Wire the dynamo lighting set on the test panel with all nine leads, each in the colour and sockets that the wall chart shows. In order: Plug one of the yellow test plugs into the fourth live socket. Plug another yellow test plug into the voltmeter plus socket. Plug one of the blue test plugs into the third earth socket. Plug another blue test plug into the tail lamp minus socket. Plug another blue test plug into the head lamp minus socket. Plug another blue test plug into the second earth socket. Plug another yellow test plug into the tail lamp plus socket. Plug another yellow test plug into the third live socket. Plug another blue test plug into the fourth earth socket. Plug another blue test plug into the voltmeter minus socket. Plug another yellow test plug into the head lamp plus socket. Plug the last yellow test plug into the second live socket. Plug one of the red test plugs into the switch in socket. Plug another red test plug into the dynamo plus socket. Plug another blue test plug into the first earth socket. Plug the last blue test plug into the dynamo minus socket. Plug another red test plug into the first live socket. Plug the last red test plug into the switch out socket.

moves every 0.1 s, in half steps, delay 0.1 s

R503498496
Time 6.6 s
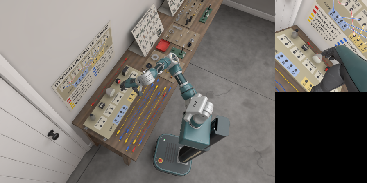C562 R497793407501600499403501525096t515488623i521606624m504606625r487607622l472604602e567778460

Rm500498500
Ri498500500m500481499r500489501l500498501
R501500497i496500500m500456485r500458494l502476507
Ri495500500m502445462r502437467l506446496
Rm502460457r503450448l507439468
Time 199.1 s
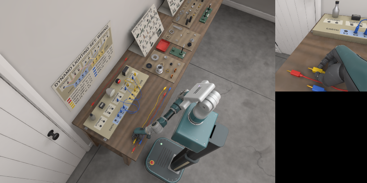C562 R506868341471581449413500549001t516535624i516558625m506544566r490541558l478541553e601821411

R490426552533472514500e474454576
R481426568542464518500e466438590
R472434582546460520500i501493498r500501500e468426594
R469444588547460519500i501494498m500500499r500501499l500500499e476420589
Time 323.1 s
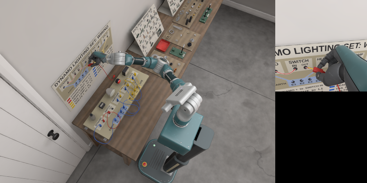C562 R434751436433572480448475582000t512537624i517558626m507545562r490543556l478542551e548768444

R538372552502514520500
R538380552502514520500
R533396546502512515500
R526412538502510512500t502509497i501489496
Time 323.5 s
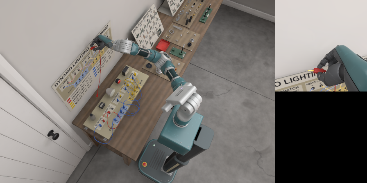C562 R442725448422562488461468586000t509538623i517558626m507545562r490543556l478542551e550759447

R518438529502506508500
R514462517501504506500
R508482507
hold
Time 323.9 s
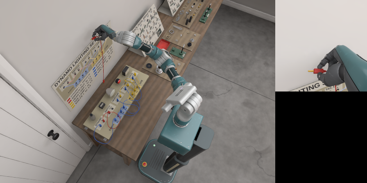C562 R445713454419558492466465587000t508537623i517557625m507545562r490543556l478542551e550754448

hold
hold
hold
hold
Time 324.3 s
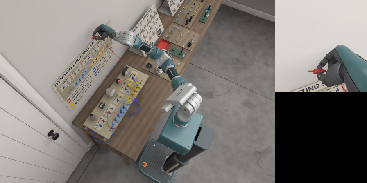C562 R445713454419557492466465587000t508537623i517557625m507545562r490543556l478542551e550754448

R499500494
hold
hold
hold
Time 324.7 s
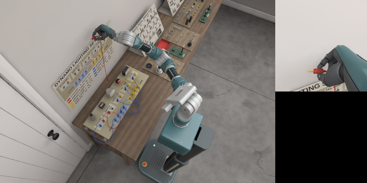C562 R445713454419557492466465587000t508537623i517557625m507545562r490543556l478542551e550754448

hold
hold
R520486498502498499500
R541474500504494495500
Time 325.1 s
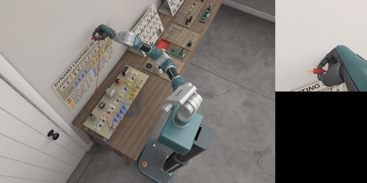C562 R445713454419558492466465587000t508537623i517557625m507545562r490543556l478542551e550754448

R570458502508490493500
R594450505510484492500e565470521
R620452506512480489500t502511497
R637462508513478486500
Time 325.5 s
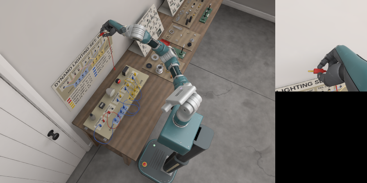C562 R460705456422562488457462582000t508537623i517557625m507545562r490543556l478542551e559750451

R645476506515476485500t503513496i502487495
R644488507515476485500t503515495i502485494
R644496507510478481500t503517494i502483493
R644498507502482476500t504519493i503482492
